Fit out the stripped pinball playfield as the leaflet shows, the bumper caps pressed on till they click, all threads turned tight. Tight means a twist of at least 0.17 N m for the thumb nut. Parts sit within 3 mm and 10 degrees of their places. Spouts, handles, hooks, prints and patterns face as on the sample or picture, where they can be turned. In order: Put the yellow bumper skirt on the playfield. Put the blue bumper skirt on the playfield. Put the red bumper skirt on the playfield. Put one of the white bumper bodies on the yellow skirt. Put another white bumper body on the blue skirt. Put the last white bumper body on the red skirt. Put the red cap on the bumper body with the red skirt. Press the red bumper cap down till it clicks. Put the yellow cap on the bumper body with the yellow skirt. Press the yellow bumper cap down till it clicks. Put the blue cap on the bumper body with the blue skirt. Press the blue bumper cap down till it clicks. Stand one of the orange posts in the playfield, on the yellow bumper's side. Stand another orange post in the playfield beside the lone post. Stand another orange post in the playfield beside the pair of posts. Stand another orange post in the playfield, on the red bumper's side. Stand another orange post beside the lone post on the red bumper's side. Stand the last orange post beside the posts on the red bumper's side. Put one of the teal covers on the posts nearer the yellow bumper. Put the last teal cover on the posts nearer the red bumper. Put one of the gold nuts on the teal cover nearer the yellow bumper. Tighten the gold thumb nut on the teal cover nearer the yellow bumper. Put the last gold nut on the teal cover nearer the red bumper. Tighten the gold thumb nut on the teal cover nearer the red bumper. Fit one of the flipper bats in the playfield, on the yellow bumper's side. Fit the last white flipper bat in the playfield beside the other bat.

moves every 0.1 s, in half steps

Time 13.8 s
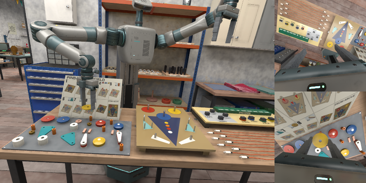C518 R436588437500600500586500449069e361487465 L621482460500600500413500451128e641436540

R644470525e588526391
R650482525
R653490528
R656496531
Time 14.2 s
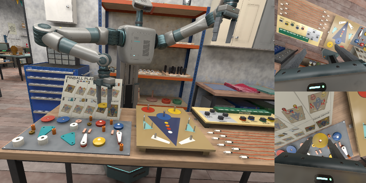C518 R456585440499600500586500449069e376491448 L621482460500600500413500451128e641436540

R657498532
R656498533e655538400
R656498536e663534410
R656496539e669532421
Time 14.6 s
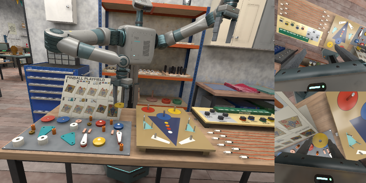C518 R483585446499600500586500449069e399497432 L621482460500600500413500451128e641436540

R655496540e671532433
R655496543e673532446
R654498545e675530459
R653498549e676526470
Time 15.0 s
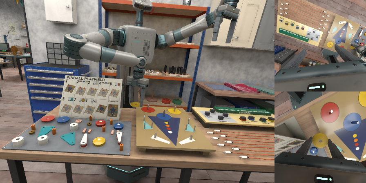C518 R507585452499600500586500449069e426502423 L621482460500600500413500451128e641436540

R651498551e673524481
R650498552e671522493
R651498553e667520503
R651498553
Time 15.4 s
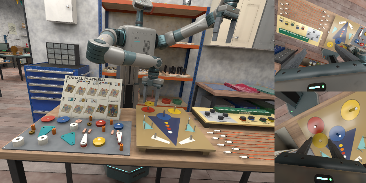C518 R531585460499600500586501449069e453506421 L621482460500600500413500451128e641436540

R650498552
R647498552500500497500
R643498551
R637500548
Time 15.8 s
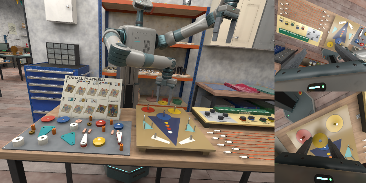C518 R554585468499600500586501449069e478508425 L621482460500600500413500451128e641436540

R628502546
R617506541
R601510537
R571518526
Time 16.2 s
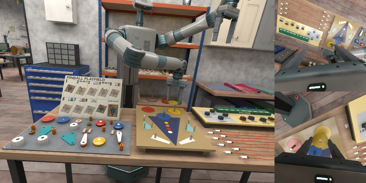C518 R572587474499600500586500449069e496510433 L621482460500600500413500451128e641436540

R540524515
R516520506
R504514501
hold
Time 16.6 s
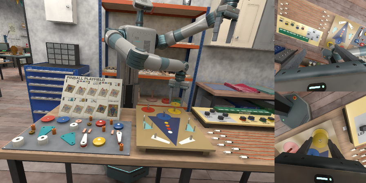C518 R575590475500600500586500449069e501512436 L621482460500600500413500451128e641436540

hold
hold
hold
hold
hold
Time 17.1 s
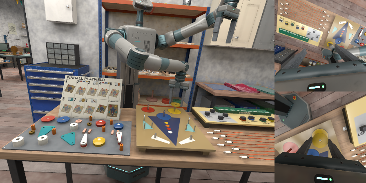C518 R576590475500600500586500449069e501512436 L621482460500600500413500451128e641436540

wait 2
R494498500
R493498499
hold
R494498500
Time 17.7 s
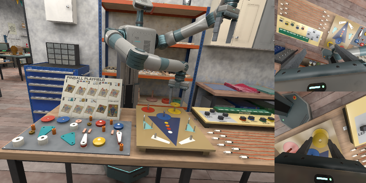C518 R575590475500600500586500449069e500512436 L621482460500600500413500451128e641436540

hold
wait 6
R499506501
R500514503
R500524503
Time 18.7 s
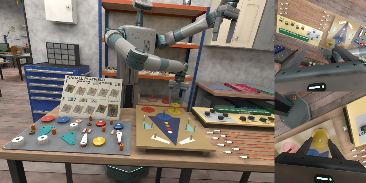C518 R575591475500600500586500449069e500513436 L621482460500600500413500451128e641436540

R499530501
R499542501
R497550500
R497550503
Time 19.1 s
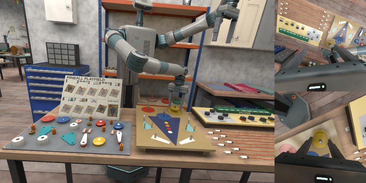C518 R575598475500600500586500449069e500516437 L621482460500600500413500451128e641436540

R496542502
R497526500
hold
hold
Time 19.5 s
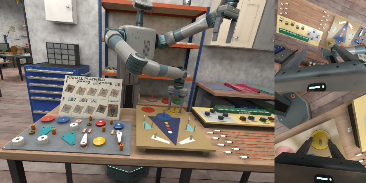C518 R575602475500600500586500449069e500519438 L621482460500600500413500451128e641436540

hold
R499502501500500500513
hold
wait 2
R496498502
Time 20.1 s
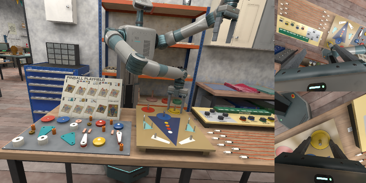C518 R575602475500600500586500448082e500519438 L621482460500600500413500451128e641436540

R496480502
R496458502
R493428499
R483410495
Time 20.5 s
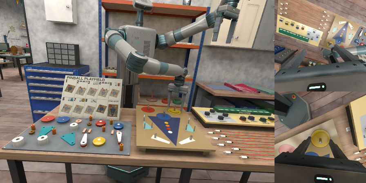C518 R575596475500600500586500449082e500517437 L621482460500600500413500451128e641436540

R452416484500502500500
R418434472500504500500
R385458458500506500500
R364478450500506500500
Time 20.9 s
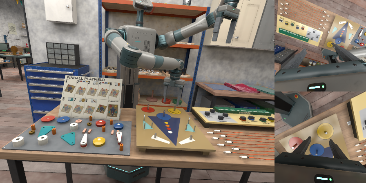C518 R563586470501600500585499447082e491510431 L621482460500600500413500451128e641436540

R356490448500506500500
R353496448501506501500
R352498449501506501500
R352498449500506503500
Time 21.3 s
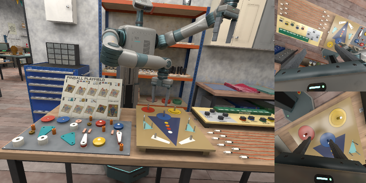C518 R541586462501600500583499444082e469509423 L621482460500600500413500451128e641436540

R350498448500506503500e343480482
R352498446499506501500e341476491
R352498446500506500500e334474501
R350500448500506500500e335474512
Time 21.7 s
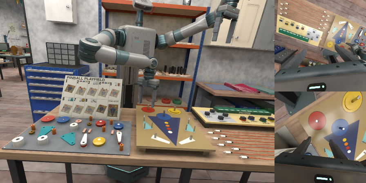C518 R519586453501600500581499442082e444505421 L621482460500600500413500451128e641436540

R350500451501506501500
R350500454500506503500
R349498458500506503500
R350498464499506501500
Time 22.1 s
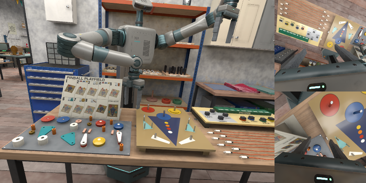C518 R496586445500600500579500439082e418502425 L621482460500600500413500451128e641436540

R347498467500506500500
R347498472500506500500
R344498475500506500500
R345498481499506501500e360458592
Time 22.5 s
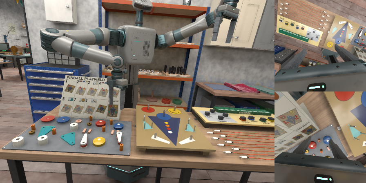C518 R472586440501600500577499437082e392497436 L621482460500600500413500451128e641436540

R345498484499506501500
R345498489499506501500
R347498491500506500500
R345498492501506501500
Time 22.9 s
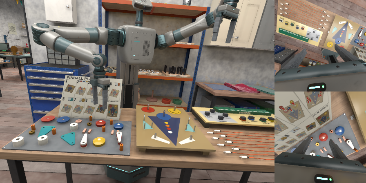C518 R448586438501600500575499434082e371490453 L621482460500600500413500451128e641436540

R344498491501508501500
R344498491
R347500493499506501500
R351504492499506501500
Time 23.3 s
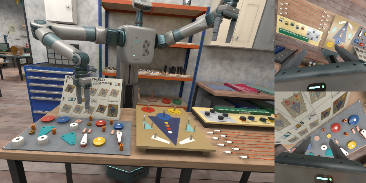C518 R424586436501600500573500432082e357484471 L620482460500600500413500451128e641436540

R360512494499506501500e453472590
R368522494499506501500e465480574
R385536496
R402548495499504501500
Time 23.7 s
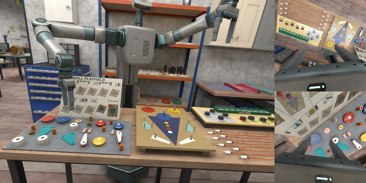C518 R404590434501600500571500430082e351480484 L621482460500600500413500451128e641436540

R426560498499504501500
R450564498
R472558501
R487546502500502500500
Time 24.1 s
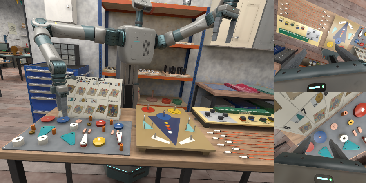C518 R396600434500600500570500429082e351480484 L621482460500600500413500451128e641436540

R496530502
R500518503
hold
hold
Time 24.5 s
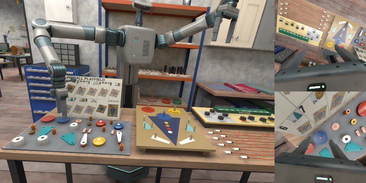C518 R396603434500600500570500428082e352481482 L621482460500600500413500451128e641436540

hold
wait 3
R504496504
hold
hold
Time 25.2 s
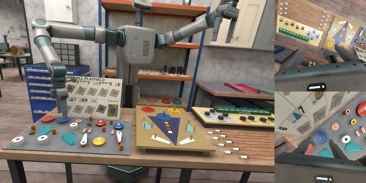C518 R396603434500600500570500428082e352481482 L621482460500600500413500451128e641436540

hold
hold
R503512503
R503526503499500501500
R503536503
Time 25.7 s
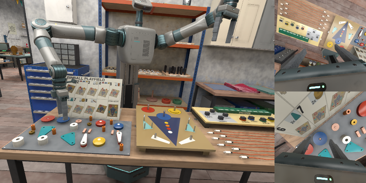C518 R397605434500600500570500428082e352481481 L621482460500600500413500451128e641436540

R502536504
R502528504
R502520504
hold
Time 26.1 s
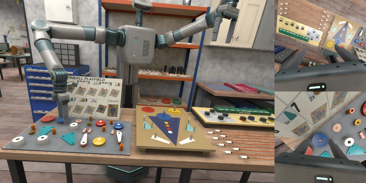C518 R397610434500600500570500428082e354483478 L621482460500600500413500451128e641436540

hold
hold
hold
R501498501500500500460
R501498501500500500460
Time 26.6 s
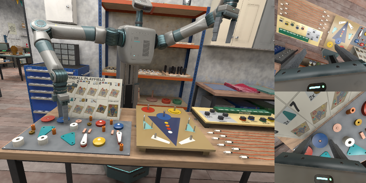C518 R397611434500600500570500428069e354483477 L621482460500600500413500451128e641436540

R501498501500500500460
R500498503500500500490
R500494503500500500490
R500476503500500500490
R503454503
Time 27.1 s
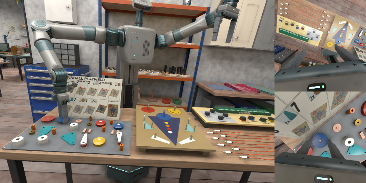C518 R397609434500600500570500428067e354483478 L621482460500600500413500451128e641436540

R511426502
R524408506e481484539
R547402508e487492529
R571406511
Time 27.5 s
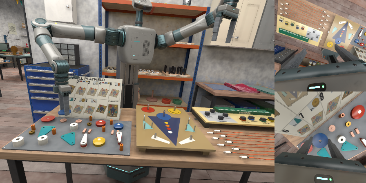C518 R401596434500600500570500428067e351480483 L620482460500600500413500451128e641436540

R597420512
R617438514
R631456516
R640470519
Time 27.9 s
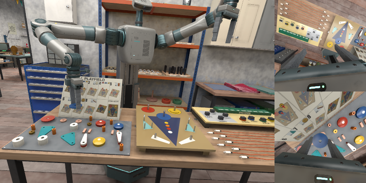C518 R418587436499600500570500428067e353482479 L621482460500600500413500451128e641436540

R647482520
R651490521
R654494521
R654496521e600540375
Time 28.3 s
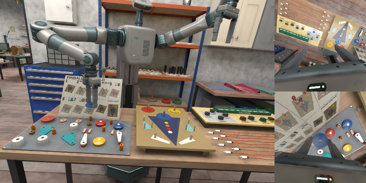C518 R442585439499600500570500428067e363487463 L621482460500600500413500451128e641436540

R655498519e614540374
R655498519e624538378
R654498521e637540384
R655496519e643538392
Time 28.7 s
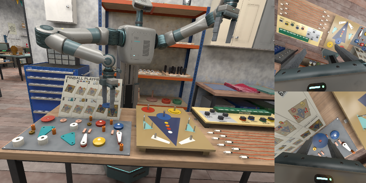C518 R465586442499600500570500428067e381493444 L621482460500600500413500451128e641436540

R654496521e651536402
R654498521e658532411
R655498522
R657498521
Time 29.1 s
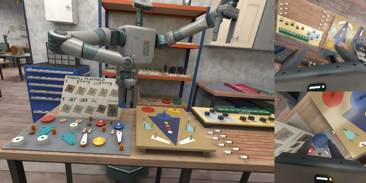C518 R489586445499600500570500428067e405499429 L621482460500600500413500451128e641436540

R655496519
R655496519
R654498521
R654498521e663516478
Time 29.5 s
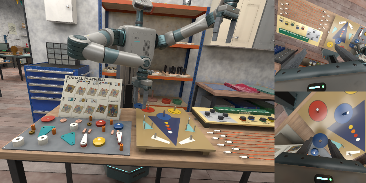C518 R510585447499600500570501428067e431503422 L621482460500600500413500451128e641436540

R650498519
R645498518
R640500519
R631502516
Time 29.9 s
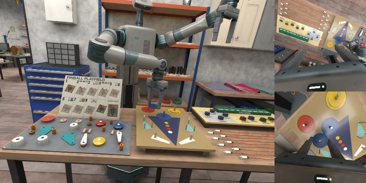C518 R533586450499600500570501428067e455505421 L621482460500600500413500451128e641436540

R618506515
R601512513
R571518511
R540524507
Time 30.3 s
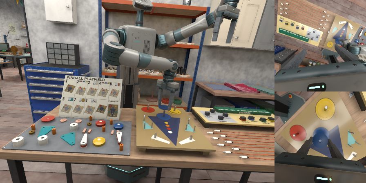C518 R551588452499600500570501428067e471507424 L621482460500600500413500451128e641436540

R516520503
R501514501
R499506501
hold
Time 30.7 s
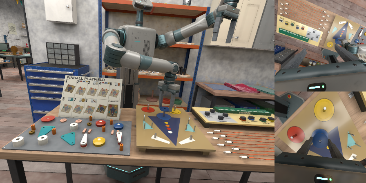C518 R552590452500600500570500428067e473509424 L621482460500600500413500451128e641436540

hold
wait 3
R496498502
R494498500
hold
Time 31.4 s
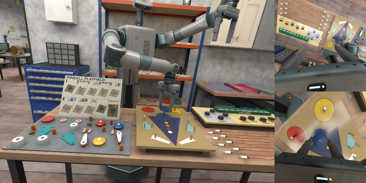C518 R552590452500600500570500428067e473509424 L621482460500600500413500451128e641436540

hold
hold
R499506501
R497514503501500499500
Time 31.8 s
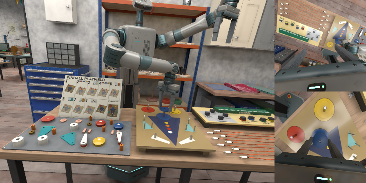C518 R552591452500600500570500428067e473509424 L621482460500600500413500451128e641436540

R497524503
R497532503
R497542500
R499550501
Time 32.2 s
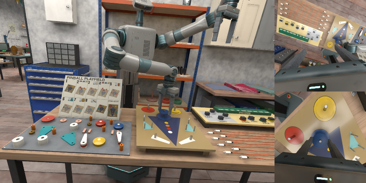C518 R552596452500600501570500428067e472512425 L621482460500600500413500451128e641436540

R499548501
R499542501
R497528503
hold
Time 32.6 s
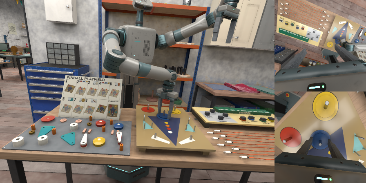C518 R552602452500600501570500428067e473516427 L621482460500600500413500451128e641436540

hold
hold
hold
R497502500500500500515
hold
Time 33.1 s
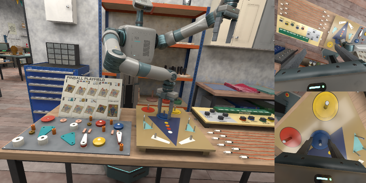C518 R552602452500600500570500428067e473516427 L621482460500600500413500451128e641436540

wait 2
R499500501
R499482501
R499460501
R497430500e498454485
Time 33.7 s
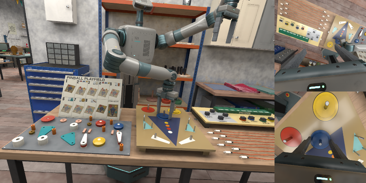C518 R552601452500600500570500428082e473516426 L621482460500600500413500451128e641436540

R487410499500502500500e491444481
R455414497
R420428490500504500500
R386454486
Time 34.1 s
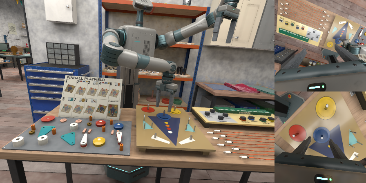C518 R549590452500600500569500428082e468507423 L621482460500600500413500451128e641436540

R365474483500504500500
R352488482501504501500
R348496481501504501500
R348498481501504501500
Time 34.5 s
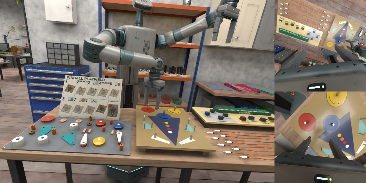C518 R526585448501600500567500426082e446505421 L621482460500600500413500451128e641436540

R346498482e344480518
R348498483501504501500e344476526
R346498485e345476537
R346500485499504501500e344476547
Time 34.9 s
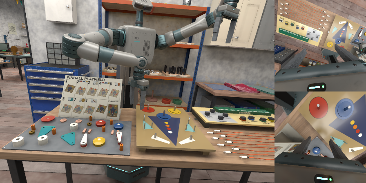C518 R503585445501600501566500425082e421502424 L621482460500600500413500451128e641436540

R346500485499504501500e346474557
R346500488499504501500e348470567
R348498489501504501500
R347498491501504501500
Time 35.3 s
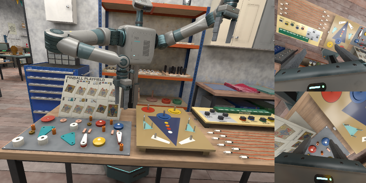C518 R482585442501600500565500424082e397497434 L621482460500600500413500451128e641436540

R348498489500506500500
R347498491
R348498492499504501500
R348498492499504501500
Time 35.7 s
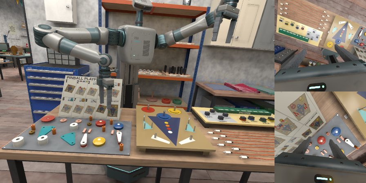C518 R455585440501600500563500422082e375492450 L621482460500600500413500451128e641436540

R348498492
R348496492499504501500
R348496492499504501500
R348498492501506501500
